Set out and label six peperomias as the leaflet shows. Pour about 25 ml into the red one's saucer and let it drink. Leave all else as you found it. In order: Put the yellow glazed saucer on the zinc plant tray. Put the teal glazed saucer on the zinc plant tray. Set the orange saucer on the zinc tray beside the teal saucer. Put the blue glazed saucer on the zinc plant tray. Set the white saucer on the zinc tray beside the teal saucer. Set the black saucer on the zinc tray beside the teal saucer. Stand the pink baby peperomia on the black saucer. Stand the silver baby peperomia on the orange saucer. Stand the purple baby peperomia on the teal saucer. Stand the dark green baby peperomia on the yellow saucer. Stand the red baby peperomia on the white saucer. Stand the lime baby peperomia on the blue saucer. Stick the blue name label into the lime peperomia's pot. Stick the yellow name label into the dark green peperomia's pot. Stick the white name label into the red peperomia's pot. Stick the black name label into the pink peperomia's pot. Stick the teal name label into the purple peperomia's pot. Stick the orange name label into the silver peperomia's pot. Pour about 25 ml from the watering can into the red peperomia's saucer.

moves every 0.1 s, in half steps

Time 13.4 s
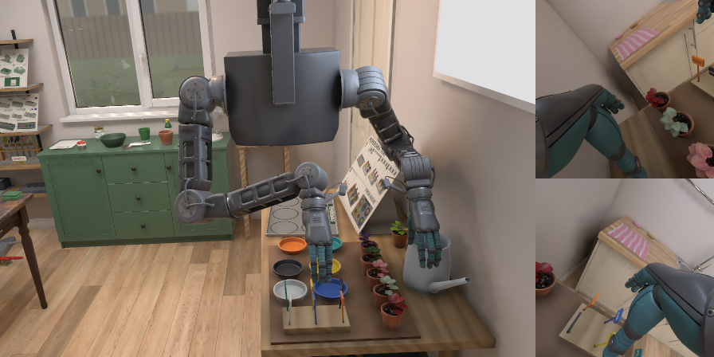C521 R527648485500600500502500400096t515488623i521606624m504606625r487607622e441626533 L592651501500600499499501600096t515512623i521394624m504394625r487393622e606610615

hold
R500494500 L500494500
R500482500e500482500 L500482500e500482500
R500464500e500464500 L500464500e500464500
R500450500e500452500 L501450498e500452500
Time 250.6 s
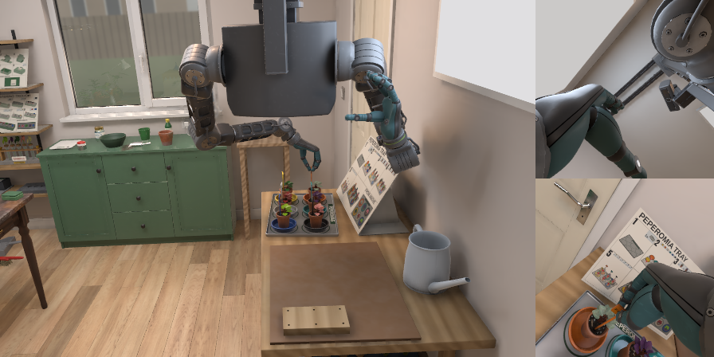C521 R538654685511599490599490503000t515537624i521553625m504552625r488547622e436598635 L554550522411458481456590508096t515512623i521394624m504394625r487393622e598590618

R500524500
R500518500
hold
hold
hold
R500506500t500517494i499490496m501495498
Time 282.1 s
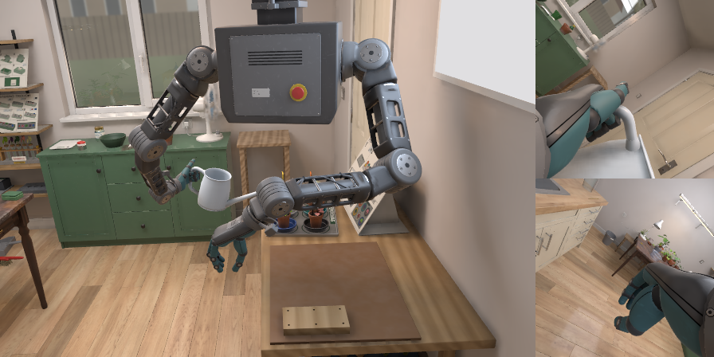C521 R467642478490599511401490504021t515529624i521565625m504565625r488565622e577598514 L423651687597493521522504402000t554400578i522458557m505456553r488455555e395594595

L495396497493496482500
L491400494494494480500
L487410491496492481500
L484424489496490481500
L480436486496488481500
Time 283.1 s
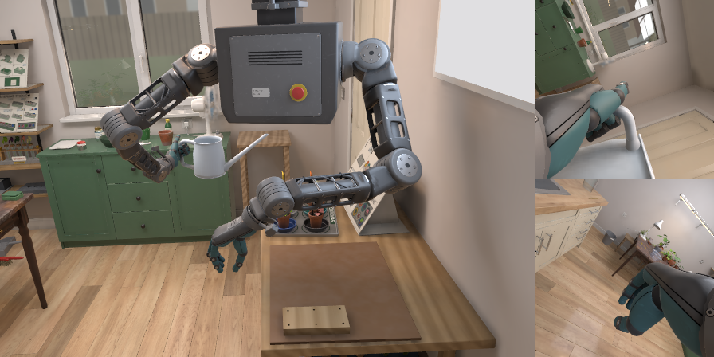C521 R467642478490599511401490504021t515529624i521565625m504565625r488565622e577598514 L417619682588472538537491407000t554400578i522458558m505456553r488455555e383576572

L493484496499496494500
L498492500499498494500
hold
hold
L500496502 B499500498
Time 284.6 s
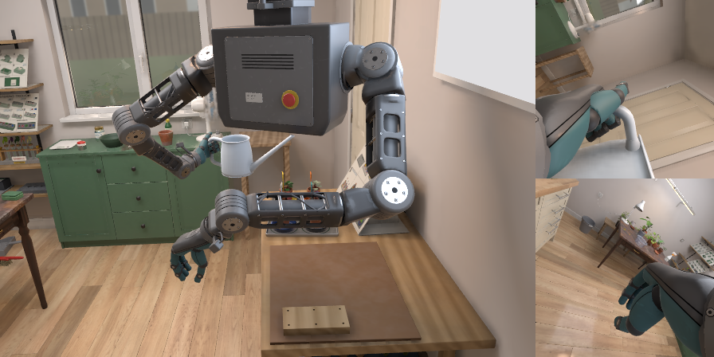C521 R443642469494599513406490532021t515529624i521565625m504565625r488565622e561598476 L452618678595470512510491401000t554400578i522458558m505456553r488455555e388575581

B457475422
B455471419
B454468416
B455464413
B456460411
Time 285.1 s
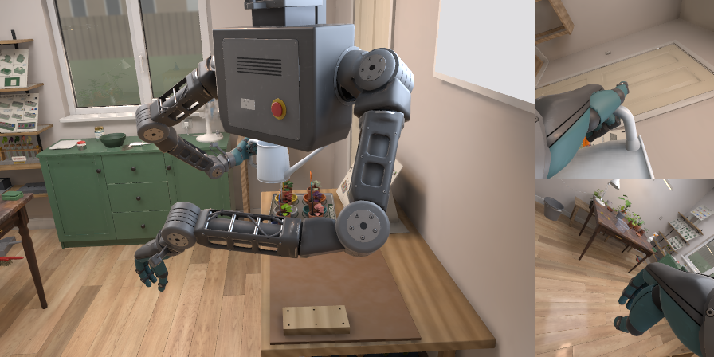C521 R424642462498599514419490558021t515529624i521565625m504565625r488565622e539598436 L494618660594470484481490402000t554400578i522458558m505456553r488455555e403576586

B458456411
B461454411
L500498500 B465452412
B469452413
B473452416
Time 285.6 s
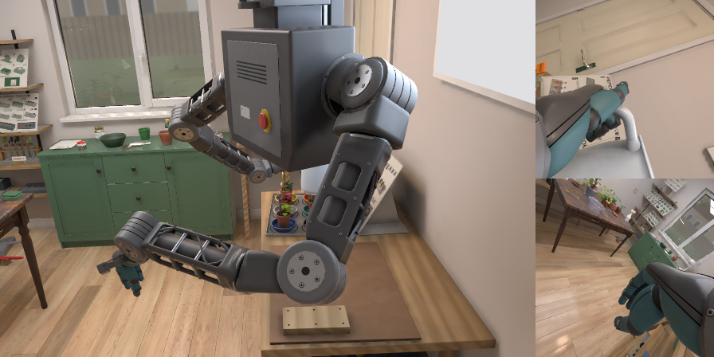C521 R413642460502599514441490580021t515529624i521565625m504565625r488565622e512598400 L540618627585470456451490413000t554400578i522458558m505456553r488455555e430576585

B477453419
L500496503499500499500 B481454423
B485457428
B489461434
B492465440
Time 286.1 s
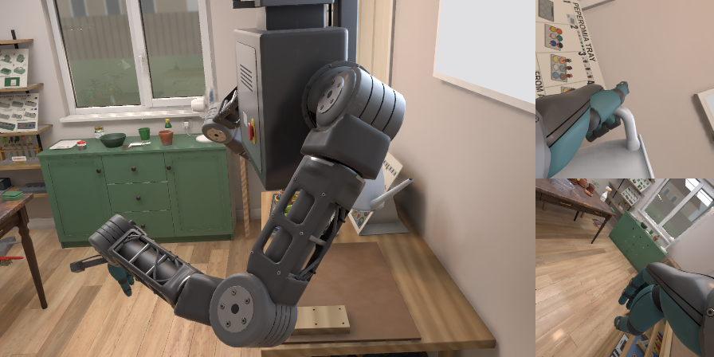C521 R410642462506599513464490593021t515529624i521565625m504565625r488565622e489598377 L575618591570470436431491428000t554400578i522458558m505456553r488455555e458576578

B494469446
B496473453
B498478461
B499483469
B499488477
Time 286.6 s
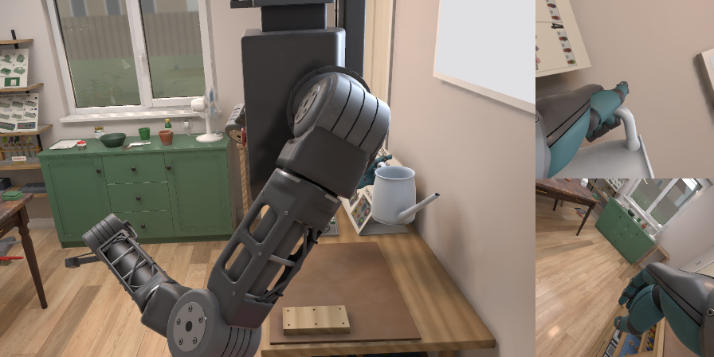C521 R411642465508599512477490597021t515529624i521565625m504565625r488565622e476598368 L593618568560470426421491439000t554400578i522458558m505456553r488455555e477576571

B499492486
hold
hold
hold
L500496500496500503500
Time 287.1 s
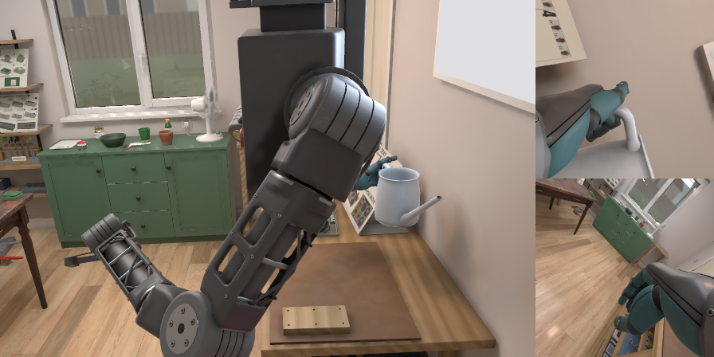C521 R411642465508599512479490597021t515529624i521565625m504565625r488565622e474598367 L595618566559470425420491440000t554400578i522458558m505456553r488455555e480576570

hold
hold
hold
L510502485497502501500
L520510472496506500500
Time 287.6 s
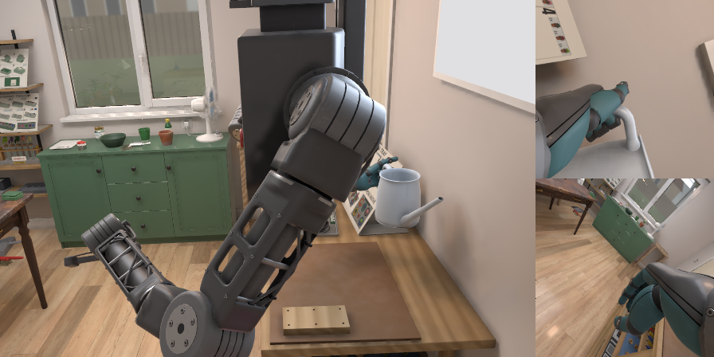C521 R411642465508599512479490597021t515529624i521565625m504565625r488565622e474598367 L596618564559471425420491441000t554400578i522458558m505456553r488455555e480576570

L531520459496508500500
L535528455496508500500
L541542451497508501500
L543558452496510503500
L544572459496508503500
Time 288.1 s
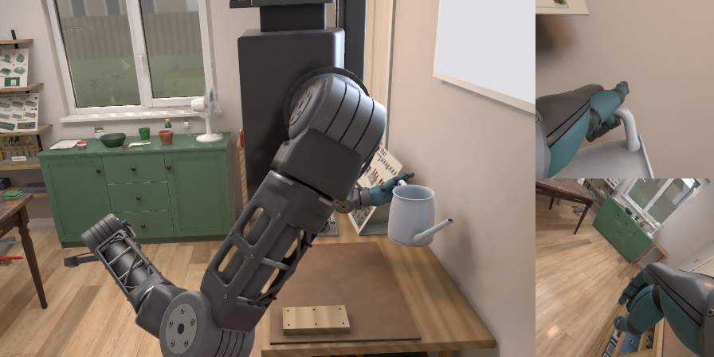C521 R411642465508599512479490597021t515529624i521565625m504565625r488565622e474598367 L605630553552470420415490448000t554400578i522458558m505456553r488455555e490585568

L543578467497508501500
L539580474497506501500
L534576481497504501500
L527568486499502502500
L520558490501502503500
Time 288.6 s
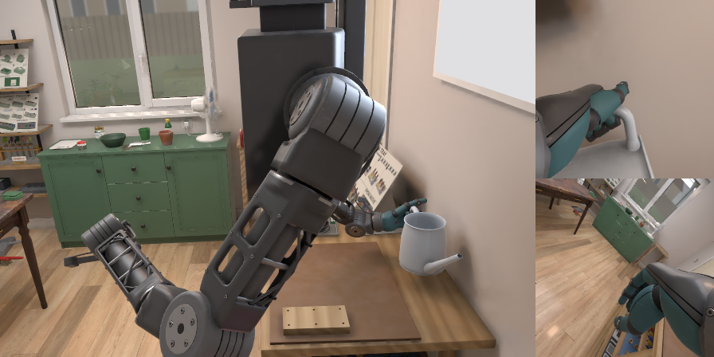C521 R411642465508599512479490597021t515529624i521565625m504565625r488565622e474598367 L613649548549471418413491451000t554400578i522458558m505456553r488455555e507598559

L516544494
L511532496
L506518496
L504508500499500502500
hold
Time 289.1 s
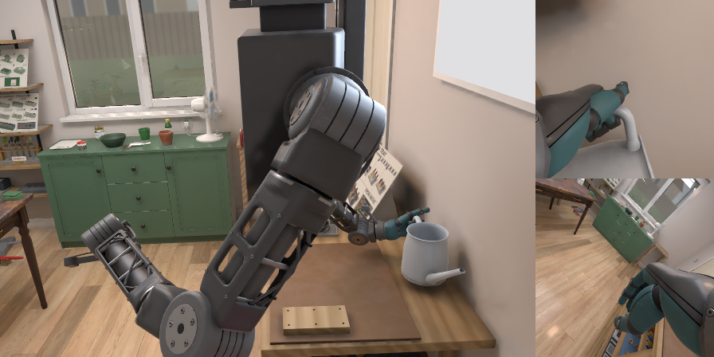C521 R411642465508599512479490597021t515529624i521565625m504565625r488565622e474598367 L614656547549472417413492451000t554400578i522458558m505456553r488455555e515602555

hold
hold
L503510499
L504520497495498502500
L504526495
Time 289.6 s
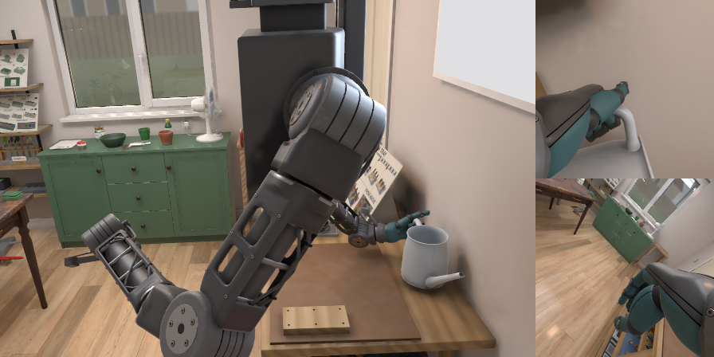C521 R411642465508599512479490597021t515529624i521565625m504565625r488565622e474598367 L615658547550472418414491450000t554400578i522458558m505456553r488455555e517603553

L504522495
L505520498496500503500
L504514497
L503508499
L502506501500500500500i501498497m500499498r500499498
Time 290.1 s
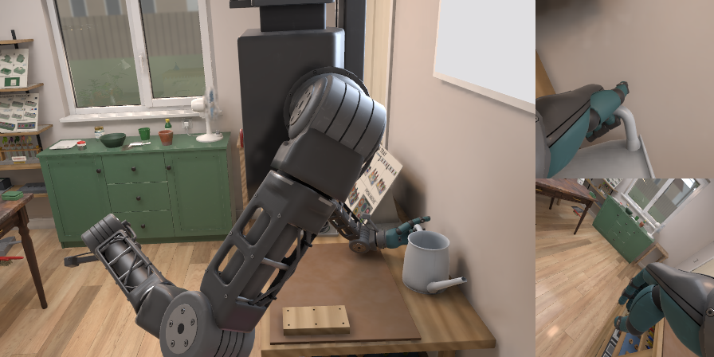C521 R411642465508599512479490597021t515529624i521565625m504565625r488565622e474598367 L615662547550472418414491450000t554400578i522458557m505456553r488456555e523605549

Lt502501500i500500509m500502511r500502509
Lt506502501i499489532m500494536r500492535
L497502501t510504502i500468545m500467555r499469549
Li500462537m500462546r498462541
Li501467518r498470519
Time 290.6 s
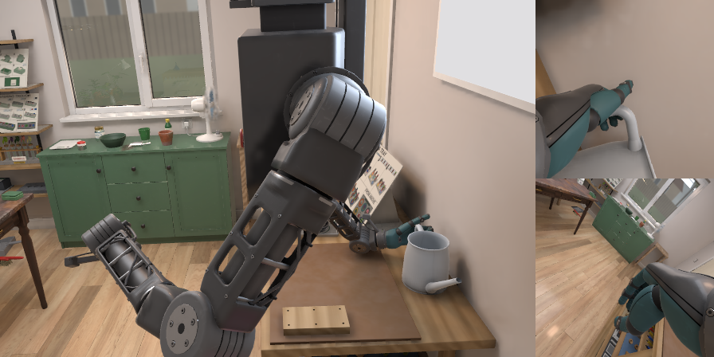C521 R411642465508599512479490597021t515529624i521565625m504565625r488565622e474598367 L616663547550472418414491450000t564404580i522428603m505428608r487427605e524605549

Li502486505m500486506
Lm500492502
hold
Lm500496500
hold
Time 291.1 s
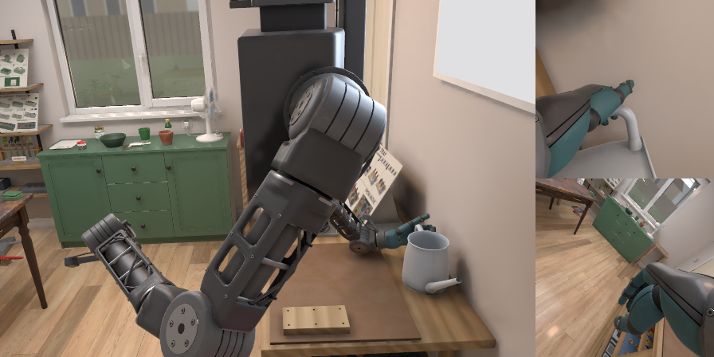C521 R411642465508599512479490597021t515529624i521565625m504565625r488565622e474598367 L615663547550472418414490450000t565404580i523420605m505416611r486421606e524605549

hold
L494500517
L487500536
L475498557
L462492568
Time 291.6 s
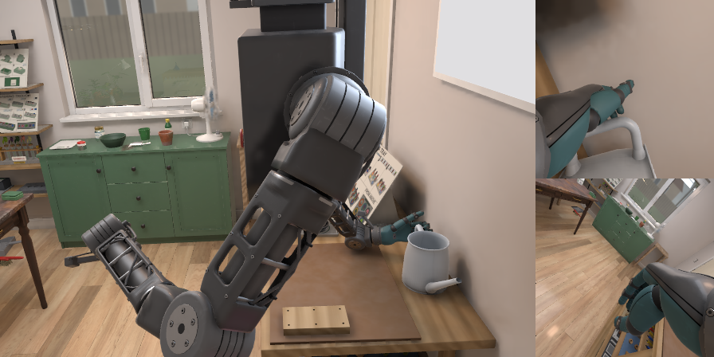C521 R411642465508599512479490597021t515529624i521565625m504565625r488565622e474598367 L612663555550472418414490450000t565404580i523420605m505416611r486421606e526604550

L453474575
L454454573
L465438550504500502500
L480430524506500505500
L484428506509500509500
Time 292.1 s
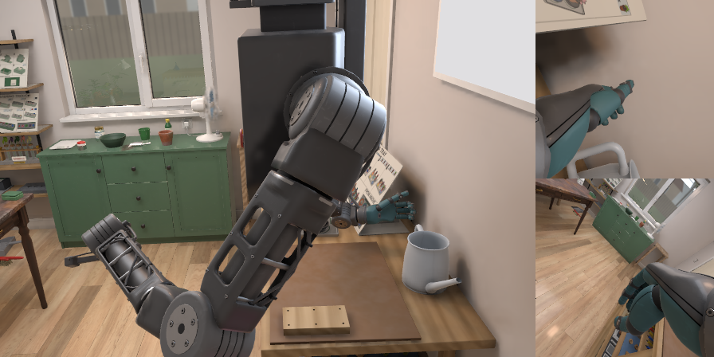C521 R411642465508599512479490597021t515529624i521565625m504565625r488565622e474598367 L603650567551476417414490450000t565404580i523420605m505416611r486421606e510595564

L483436494516502517500e417426557
L482448482524504523500
L484458472528504525500
L484464470529504527500
L484466468529506527500
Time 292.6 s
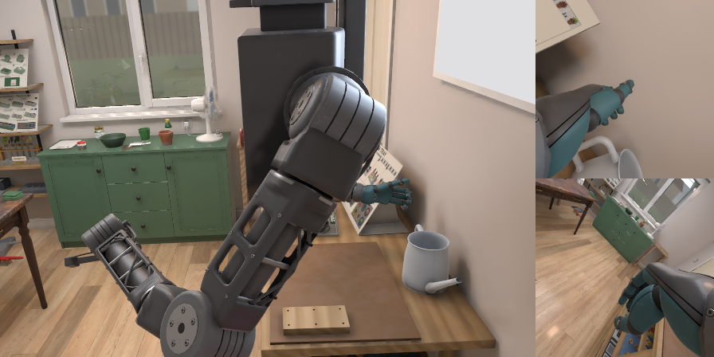C521 R411642465508599512479490597021t515529624i521565625m504565625r488565622e474598367 L599639561551505414416483449000t565404580i523420605m505416611r486421606e493574577

L484468470529506527500
L485470471528504525500
L487472472524504523500
L489480477520504519500e484454510
L494486486514504513500e485470504
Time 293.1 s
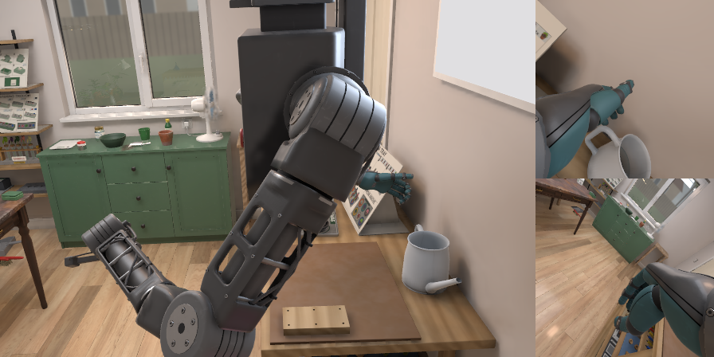C521 R411642465508599512479490597021t515529624i521565625m504565625r488565622e474598367 L596634554544533416418477448000t565404580i523420605m505416611r486421606e487556583

L496492494
L498496499502500501500
L500500500
L500500500500500500500
L498500499
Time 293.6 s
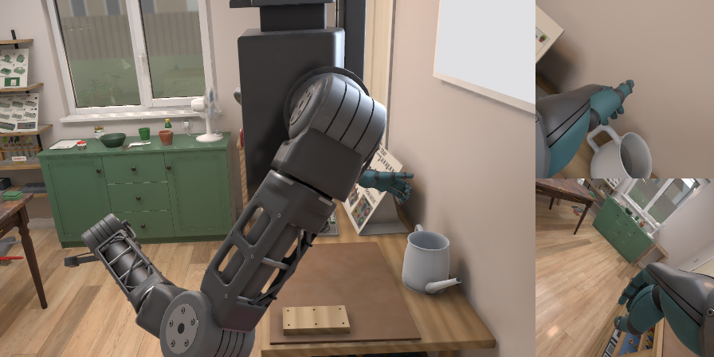C521 R411642465508599512479490597021t515529624i521565625m504565625r488565622e474598367 L595634553543535417418477448000t565404580i523420605m505416611r486421606e485554583

L485500504e474510485
L466500506e448524466
L447500508e422532445
L435500511e414536430
L425504513e415536419
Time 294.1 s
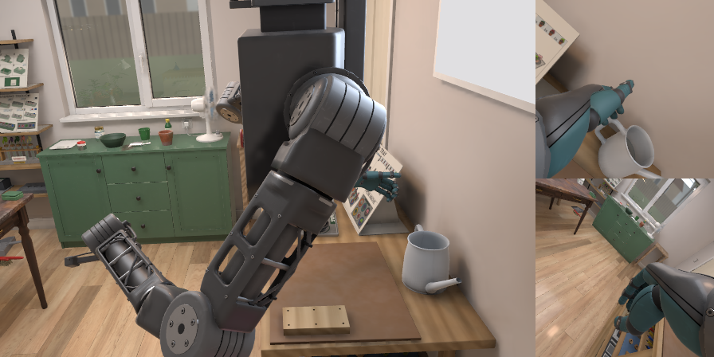C521 R411642465508599512479490597021t515529624i521565625m504565625r488565622e474598367 L584634555543535417418477448000t565404580i523420605m505416611r486421606e472560573

L421504513e419534410
L429504508e436526420
L446504505503500499500e457516441
L470502503e478508467
L488500503e493502488
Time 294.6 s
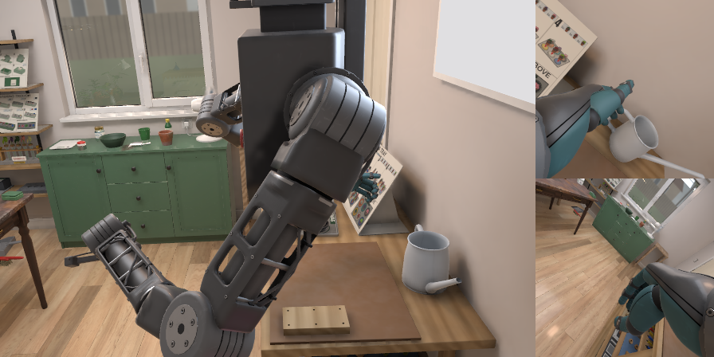C521 R411642465508599512479490597021t515529624i521565625m504565625r488565622e474598367 L571635557543536417418477448000t565404580i523420605m505416611r486421606e458565556

Le501502498
hold
hold
hold
hold
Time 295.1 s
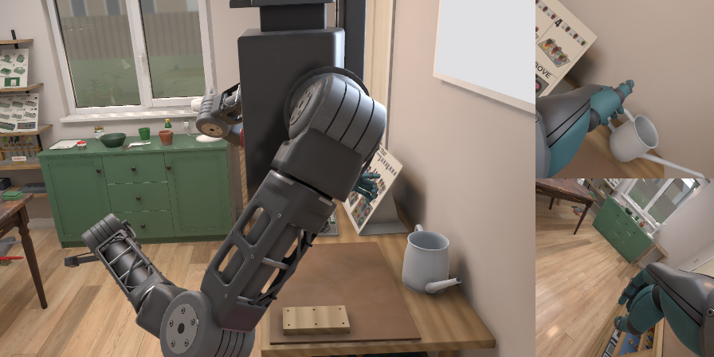C521 R411642465508599512479490597021t515529624i521565625m504565625r488565622e474598367 L571635557543536417418477448000t565404580i523420605m505416611r486421606e458566556

hold
hold
hold
hold
hold
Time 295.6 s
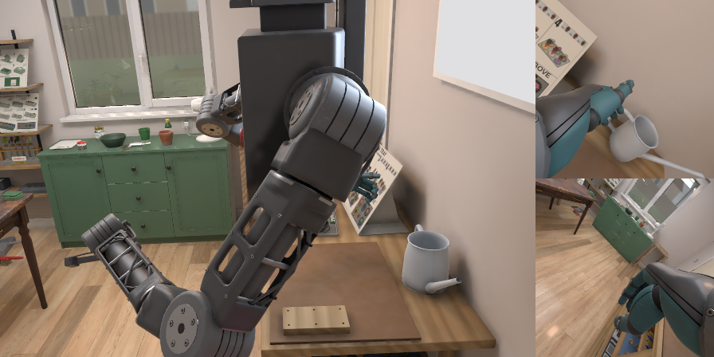C521 R411642465508599512479490597021t515529624i521565625m504565625r488565622e474598367 L571635557543536417418477448000t565404580i523420605m505416611r486421606e458566556

hold
hold
hold
hold
hold
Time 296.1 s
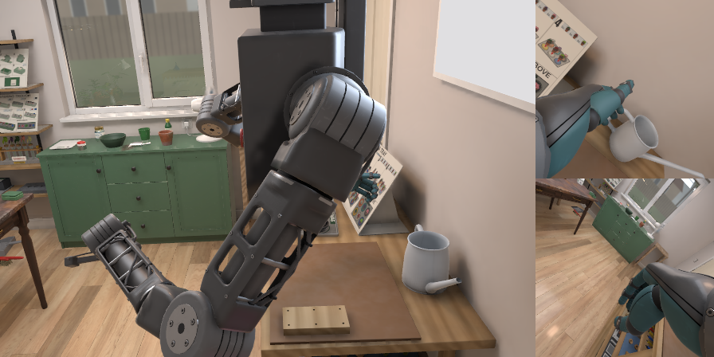C521 R411642465508599512479490597021t515529624i521565625m504565625r488565622e474598367 L571635557543536417418477448000t565404580i523420605m505416611r486421606e458566556

hold
hold
hold
hold
hold
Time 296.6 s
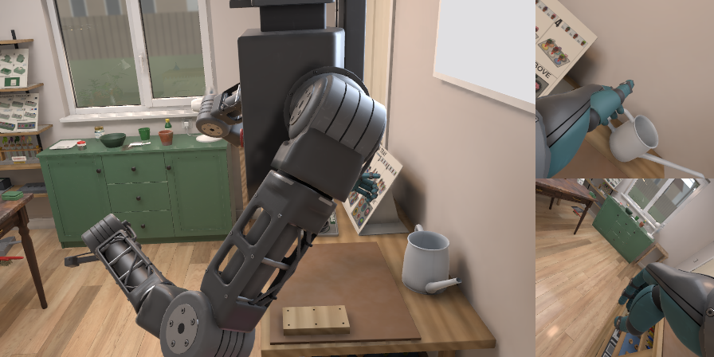C521 R411642465508599512479490597021t515529624i521565625m504565625r488565622e474598367 L571635557543536417418477448000t565404580i523420605m505416611r486421606e458566556

hold
hold
hold
hold
hold
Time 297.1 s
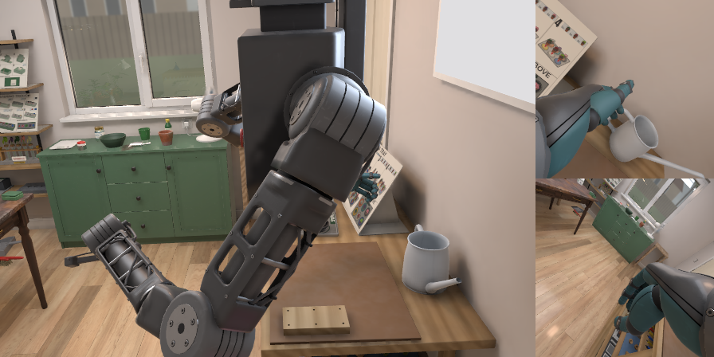C521 R411642465508599512479490597021t515529624i521565625m504565625r488565622e474598367 L571635557543536417418477448000t565404580i523420605m505416611r486421606e458566556

hold
hold
hold
hold
hold
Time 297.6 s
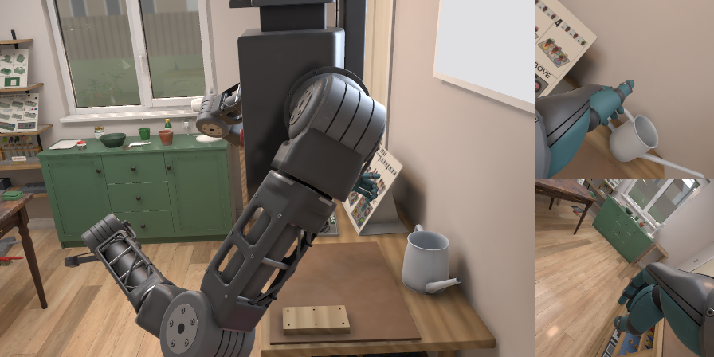C521 R411642465508599512479490597021t515529624i521565625m504565625r488565622e474598367 L571635557543536417418477448000t565404580i523420605m505416611r486421606e458566556

hold
hold
hold
hold
hold
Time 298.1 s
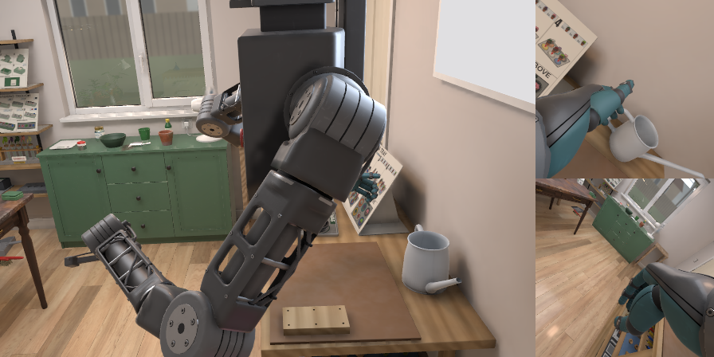C521 R411642465508599512479490597021t515529624i521565625m504565625r488565622e474598367 L571635557543536417418477448000t565404580i523420605m505416611r486421606e458566556

hold
hold
hold
hold
hold
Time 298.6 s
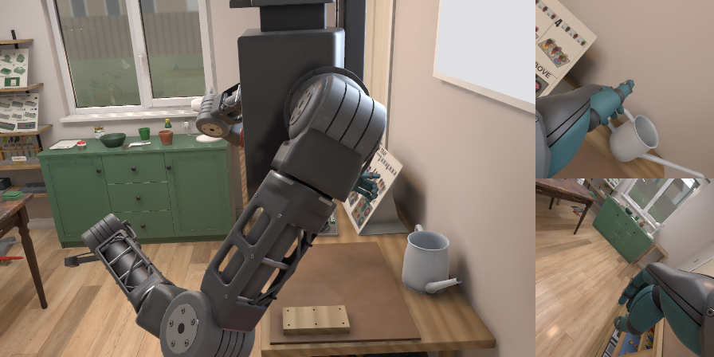C521 R411642465508599512479490597021t515529624i521565625m504565625r488565622e474598367 L571635557543536417418477448000t565404580i523420605m505416611r486421606e458566556

hold
hold
hold
hold
hold
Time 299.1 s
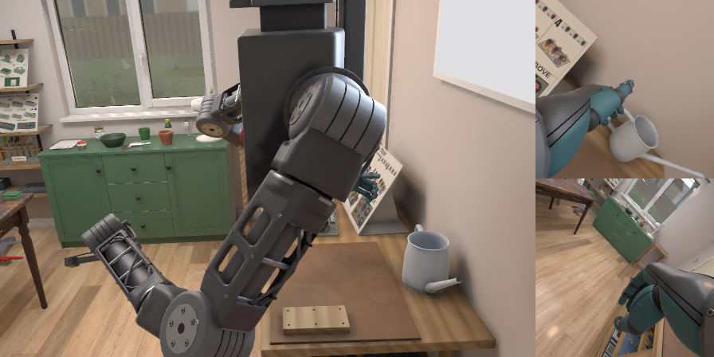C521 R411642465508599512479490597021t515529624i521565625m504565625r488565622e474598367 L571635557543536417418477448000t565404580i523420605m505416611r486421606e458566556

hold
hold
hold
hold
hold
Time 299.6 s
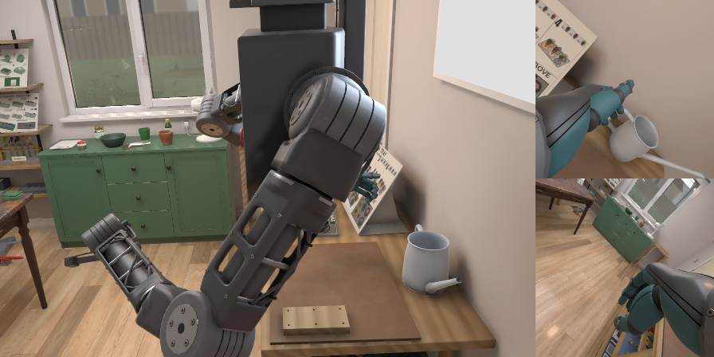C521 R411642465508599512479490597021t515529624i521565625m504565625r488565622e474598367 L571635557543536417418477448000t565404580i523420605m505416611r486421606e458566556

hold
hold
hold
hold
hold
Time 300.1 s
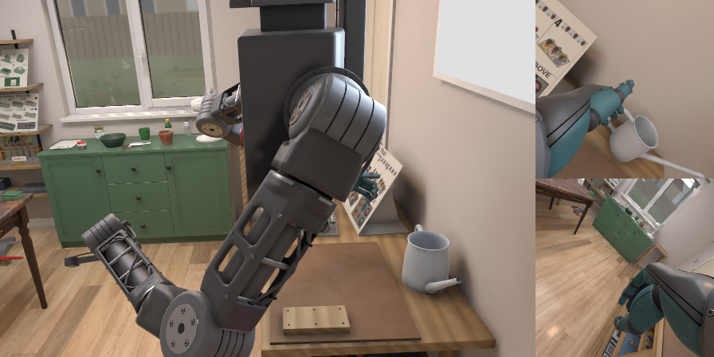C521 R411642465508599512479490597021t515529624i521565625m504565625r488565622e474598367 L571635557543536417418477448000t565404580i523420605m505416611r486421606e458566556

hold
hold
hold
hold
hold
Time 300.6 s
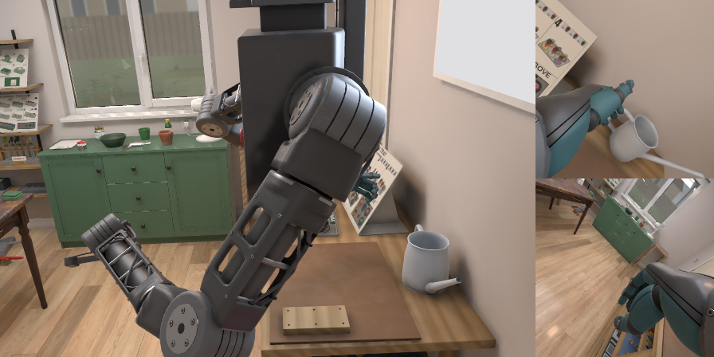C521 R411642465508599512479490597021t515529624i521565625m504565625r488565622e474598367 L571635557543536417418477448000t565404580i523420605m505416611r486421606e458566556

hold
hold
hold
hold
hold
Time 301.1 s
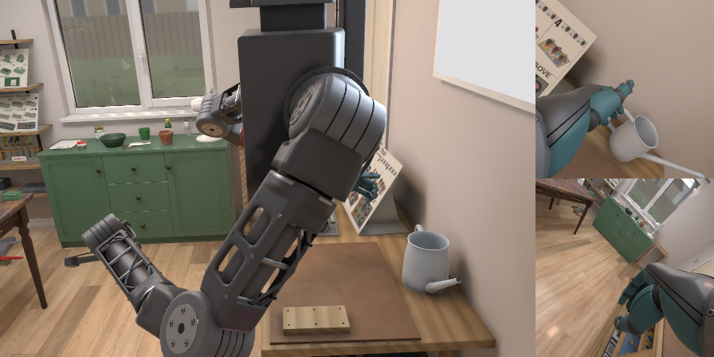C521 R411642465508599512479490597021t515529624i521565625m504565625r488565622e474598367 L571635557543536417418477448000t565404580i523420605m505416611r486421606e458566556

hold
hold
hold
hold
hold
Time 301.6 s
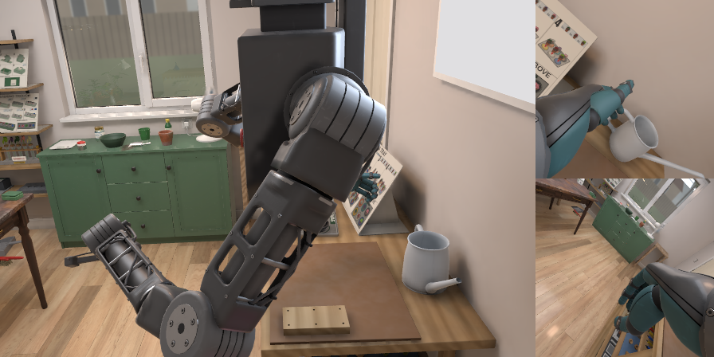C521 R411642465508599512479490597021t515529624i521565625m504565625r488565622e474598367 L571635557543536417418477448000t565404580i523420605m505416611r486421606e458566556

hold
hold
hold
hold
hold
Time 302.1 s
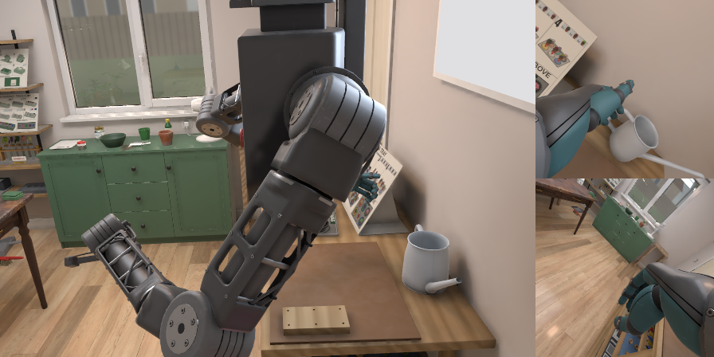C521 R411642465508599512479490597021t515529624i521565625m504565625r488565622e474598367 L571635557543536417418477448000t565404580i523420605m505416611r486421606e458566556

hold
hold
hold
hold
hold
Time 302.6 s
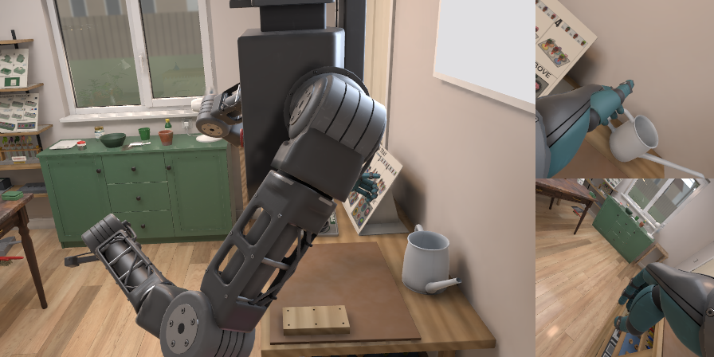C521 R411642465508599512479490597021t515529624i521565625m504565625r488565622e474598367 L571635557543536417418477448000t565404580i523420605m505416611r486421606e458566556

hold
hold
hold
hold
hold
